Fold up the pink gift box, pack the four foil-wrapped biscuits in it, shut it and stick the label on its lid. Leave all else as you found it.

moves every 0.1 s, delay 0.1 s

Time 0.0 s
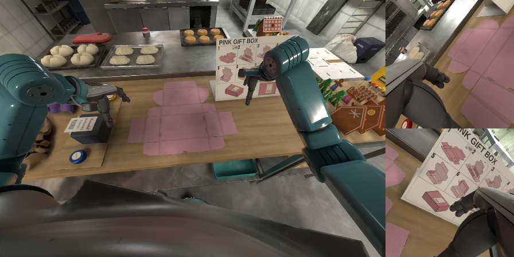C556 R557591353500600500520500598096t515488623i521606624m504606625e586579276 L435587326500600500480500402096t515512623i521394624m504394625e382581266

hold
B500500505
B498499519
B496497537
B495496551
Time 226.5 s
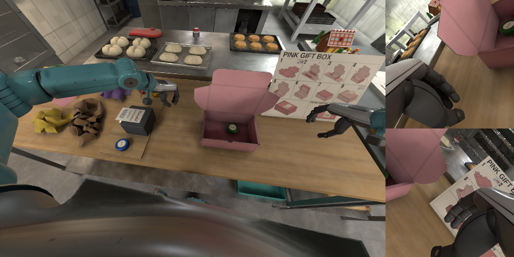C556 R608593311499600509486491599044t515517624i521576625m504576625e634540215 L479606351507600506421509439010t515468625i521443626m504444626e393549302

L543502466499508500500t500495500i500505500
L548502474499507500500t500495500
L552503480500506500500t500495500
L554504483500506500500t499495500
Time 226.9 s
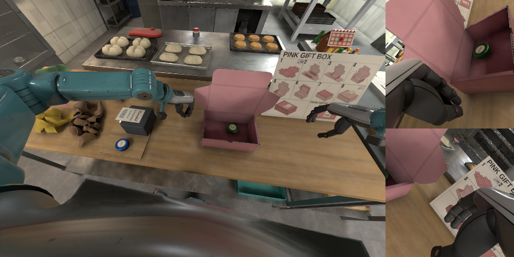C556 R608593311499600509486491599044t515517624i521576625m504576625e634540215 L497606337507600504415508449000t516462625i521449626m504449626e402551308

L554504485500505500500t500494498i499505498m500502499
L554503485500505499500t501490496i499508497m500504498e548507515
L554503485500505499500i499507497m500503498e549505512
L554503485500505500500t501497499i500503499m500500499e551505508
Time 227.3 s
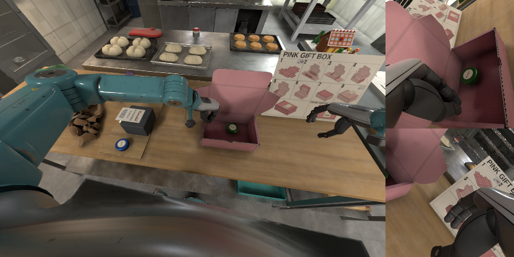C556 R608593311499600509486491599044t515517624i521576625m504576625e634540215 L520608329508600504411508456000t515459624i521450625m504450625e421556315

L554503485500505500500e551506504
L554503485500505499500i500502499e551505500
L541503488501504499500t500497499m500501500
L520501494
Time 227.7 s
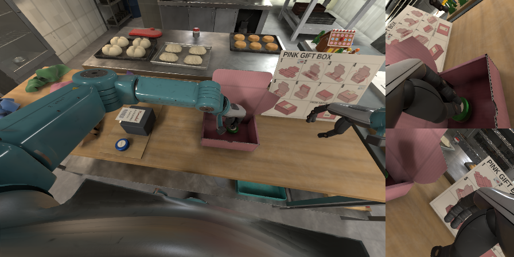C556 R608593311499600509486491599044t515517624i521576625m504576625e634540215 L543609323508600503408508462000t515459624i521449626m504450624e444558317

hold
hold
L500500500
L497500500t501498499m499500500
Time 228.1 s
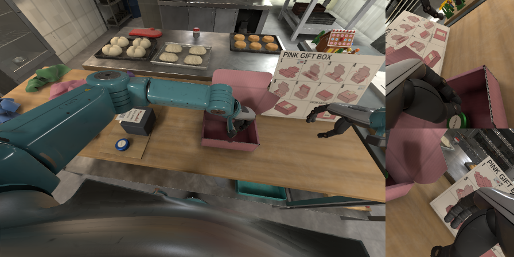C556 R608593311499600509486491599044t515517624i521576625m504576625e634540215 L548610321508600503407509464000t515459624i521449625m504450625e449558317

L481499499500503500500t500508501i500491502m499490502
L464498498500505501500t500527502i501475503m500475503
L455497498500507501500t501537501i501463501m501459500
L453497497499507501500t500533499i499472499
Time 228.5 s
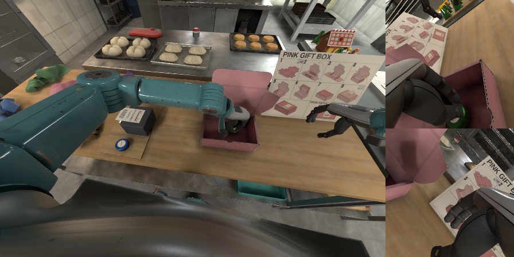C556 R608593311499600509486491599044t515517624i521576625m504576625e634540215 L540609321508600503406509467014t515468625i522439627m503440627e441558317

L454497497499507501500t500519498i499480497e454488496
L454497497500507501500m500493499e455486494
L454497498500507501500
L454498498499507501500
